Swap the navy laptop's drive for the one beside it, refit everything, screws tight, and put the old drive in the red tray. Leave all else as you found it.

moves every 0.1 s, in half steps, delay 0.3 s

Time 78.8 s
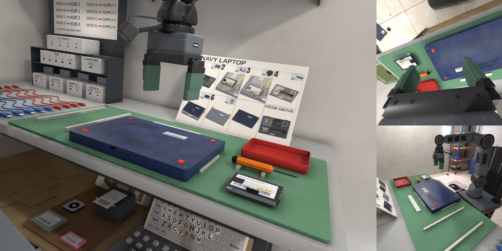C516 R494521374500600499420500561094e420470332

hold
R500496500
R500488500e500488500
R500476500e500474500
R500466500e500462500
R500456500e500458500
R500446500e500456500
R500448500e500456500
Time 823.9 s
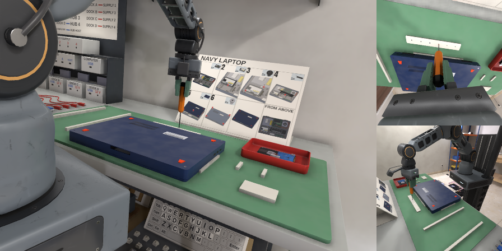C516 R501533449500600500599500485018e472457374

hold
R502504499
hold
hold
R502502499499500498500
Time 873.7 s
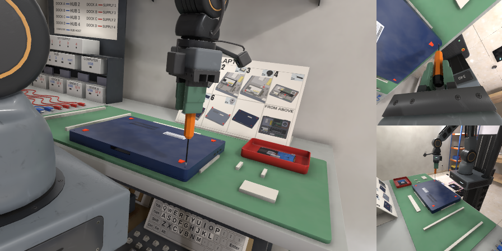C516 R504526367500600500550500413018e456423320

R499498530500544500500
R499498564500586500500
R500500598501606502500
R501500616501608502500
R504498626501608502500
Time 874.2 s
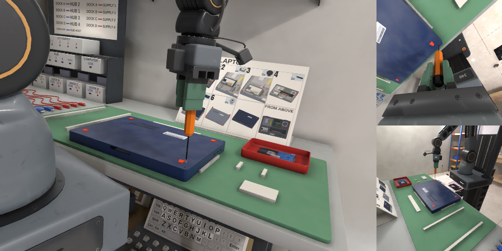C516 R504525371500600500530500405018e458424323

R505498628500608500500
R507498627500608500500
R506498625503608501500
R507498624503608501500
R509498623502608499500
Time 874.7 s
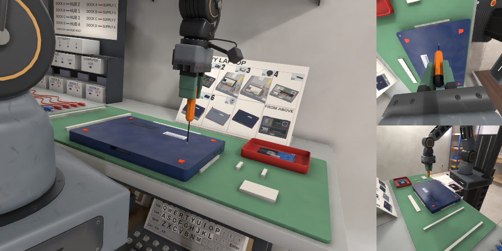C516 R505525402500600499438499421018e467431343

R509498623500608500500
R509500619503608501500
R509508603503608501500
R509518582502608499500
R507526549500608500500
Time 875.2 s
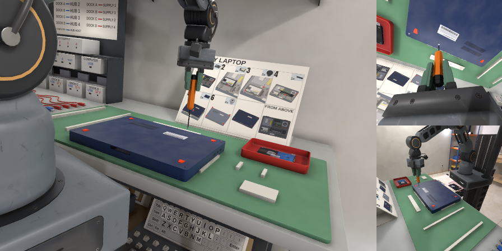C516 R507524434500600499400500508018e473448365

R505530522500600500500
R505518504503564501500
hold
R502498499500504500500
hold
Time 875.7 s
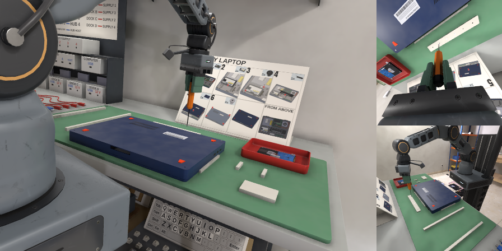C516 R509530449500600499446501584018e476460374

R500502500
hold
hold
hold
hold
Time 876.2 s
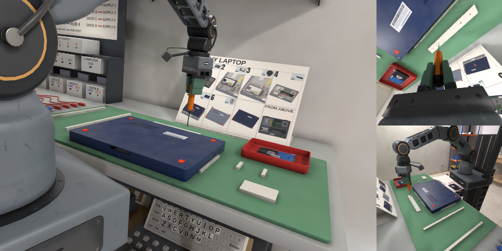C516 R509530449500600500450500587018e476460374

R500504500
R500508500
R497510499
R499508498
R500506500
R501506502
hold
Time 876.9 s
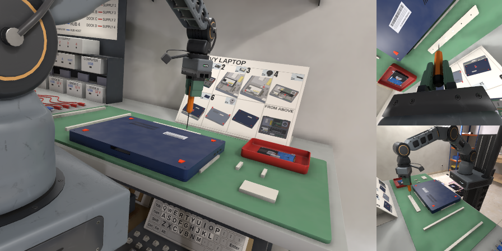C516 R509532449500600500450500587018e476460374

R500500500
hold
hold
R500502500
hold
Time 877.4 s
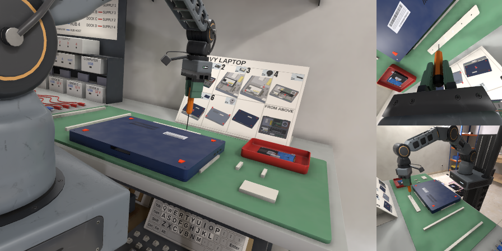C516 R509533449500600500450500587018e476461374

R499504498
R499506498
hold
hold
hold
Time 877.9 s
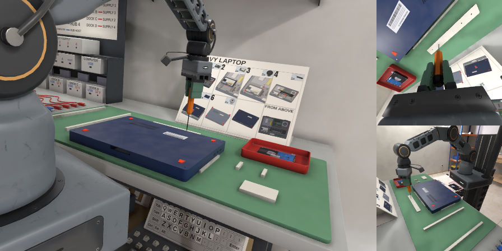C516 R509533449501600501450499587018e476461374

R498500497
R498496497
R499492498
R499490498
R500488500
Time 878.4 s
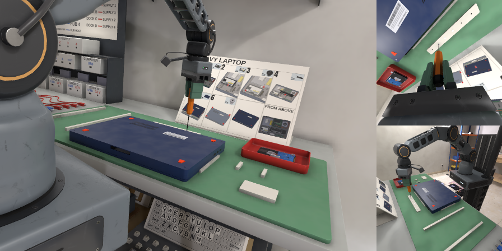C516 R509533449501600501450500587018e476461374

R500486500
R500490500
hold
hold
hold
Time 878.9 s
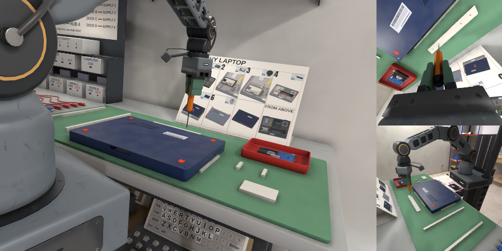C516 R509530449500600500450500587018e476460374

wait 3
R502504499
R502508499
R502510499
R500508500
R500506500
R500504500
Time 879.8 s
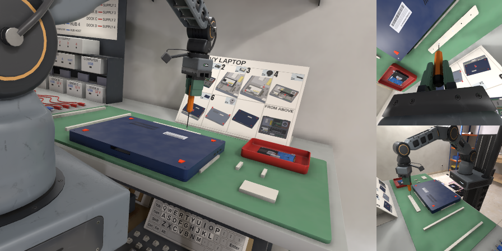C516 R509532449500600500450500587018e476460374

hold
hold
hold
R500502500
hold
R500504500
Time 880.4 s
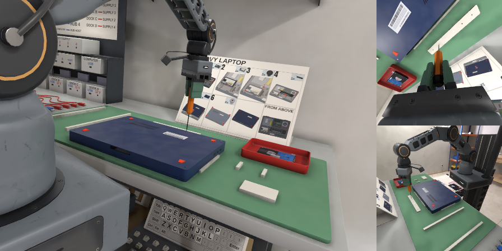C516 R509533449500600500450500587018e476461374

R500506500
hold
hold
hold
R498498497
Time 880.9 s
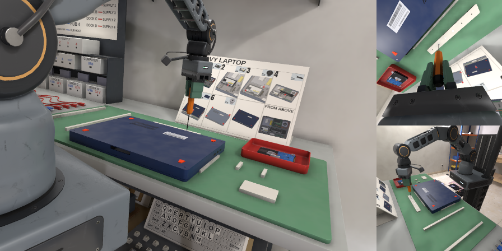C516 R510533449500600501450500587018e476461374

R498496497
R499494498
R500492500
R500486500
R500484500
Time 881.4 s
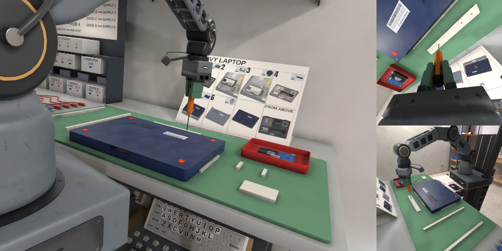C516 R509533449500600500450500587018e476461374

R500488500
hold
hold
hold
hold
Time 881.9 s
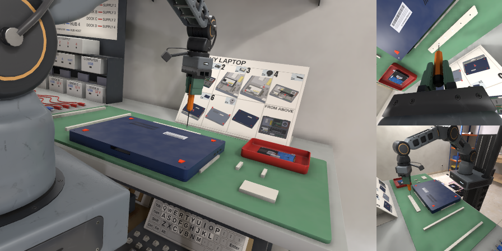C516 R509530449500600500450500587018e476460374

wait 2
R500506500
R500510500
R500510500
R500508500
R500506500
R500506500
hold
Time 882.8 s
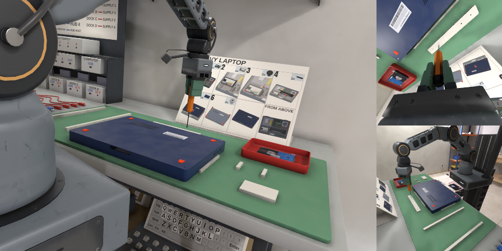C516 R509532449500600500450500587018e476461374

hold
hold
R500496500
R500494500
R500492500
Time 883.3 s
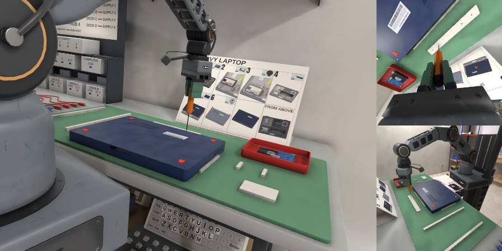C516 R509533449500600500450500587018e476461374

R500494500
R500498500
R500504500
R500506500
R500506500
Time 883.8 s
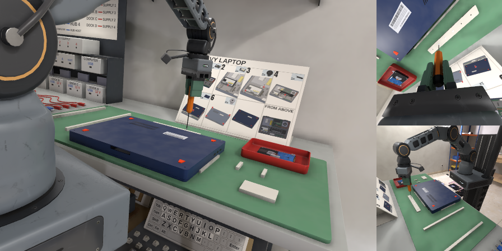C516 R509532449500600500450500587018e476460374

hold
hold
hold
R502502499
hold
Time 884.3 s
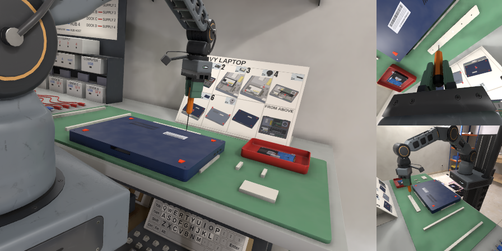C516 R509533449500600500450500587018e476461374

R500504500
R498504501
R498504501
hold
hold
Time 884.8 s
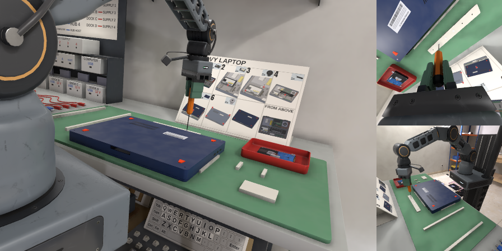C516 R510533449500600499450501587018e476461374

hold
R498498501
R498496501
R498492501
R500490500
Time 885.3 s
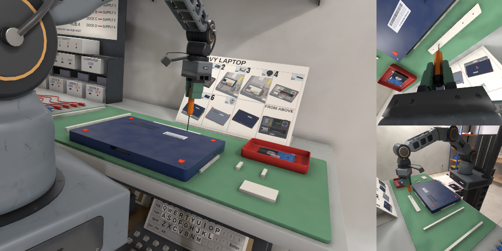C516 R510533449501600499450501587018e476461374

R502486499
R500486500
R500490500
hold
hold
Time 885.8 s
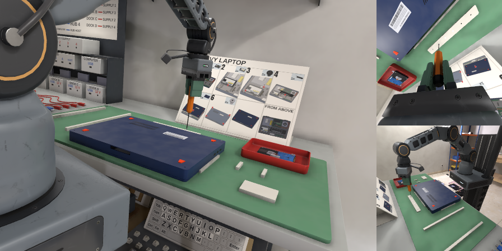C516 R509531449500600500450500587018e476460374

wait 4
R500506500
R500510500
R502512499
R502508499
R499506498
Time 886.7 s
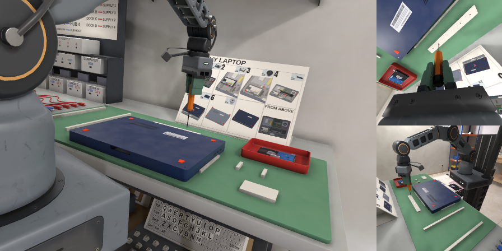C516 R509531449500600500450500587018e476461374

R500506500
hold
R500502500
hold
hold
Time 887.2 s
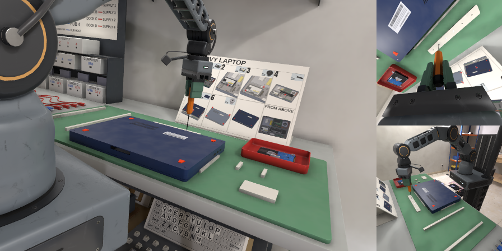C516 R509533449500600500450500587018e476461374

R500498500
R500496500
R500492500
R500492500
R500498500
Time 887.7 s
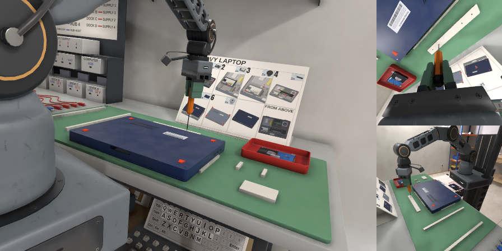C516 R509533449500600500450500587018e476461374

R500504500
R500506500
R500506500
hold
hold
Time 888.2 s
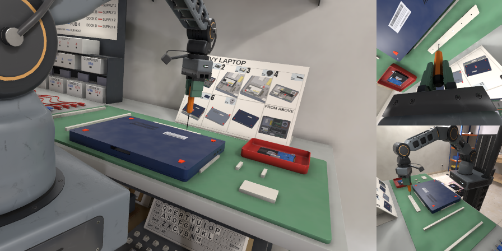C516 R509533449500600500450500587018e476461374

hold
R500500500
R500502500
R500504500
R500504500
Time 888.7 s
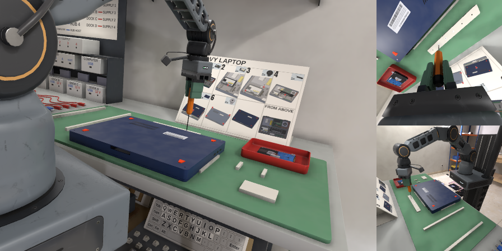C516 R509533449500600500450500587018e476461374

hold
hold
R501500497
hold
R502498495
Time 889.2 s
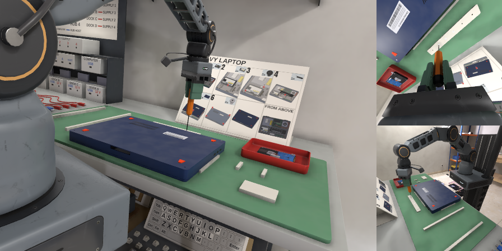C516 R509534449500600500450500587018e476461374

R502498492
R503500489
R504498491
R502492492
R504484491500508500500
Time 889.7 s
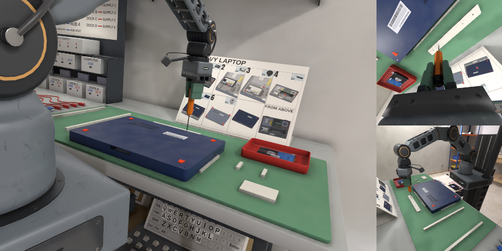C516 R510534448500600500450500587018e476460373

R507470484500548500500
R516456475500590500500
R529460457500612500500
R540472441500616500500
R545486434501616502500
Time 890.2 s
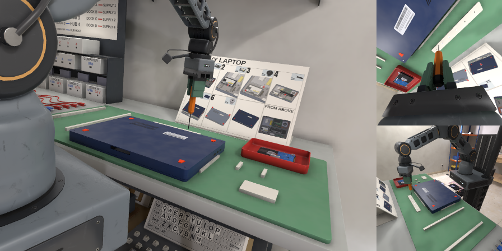C516 R511529445500600500471500596018e476455370

R547492433500616500500
R544498432498616501500
R543498433498616501500
R540498436500616500500
R538500445500616500500
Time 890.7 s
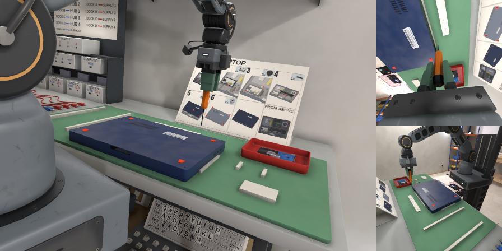C516 R522524429500600500569500572018e479446360

R524508461500616500500
R512514477498610501500
R504512491498570501500
R501506497500526500500
hold
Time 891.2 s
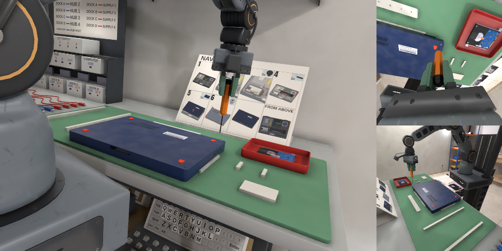C516 R530525415500600500597500475018e481443353

hold
hold
hold
hold
hold
hold
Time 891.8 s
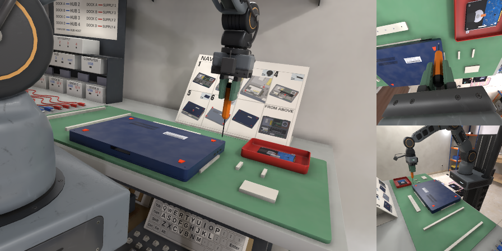C516 R530526414500600500590500456018e481443353

R500504500
R500510500
R498514501
R500512500
R500508500
R502504499500492500500
R503502498500452500500
R506504499500406500500
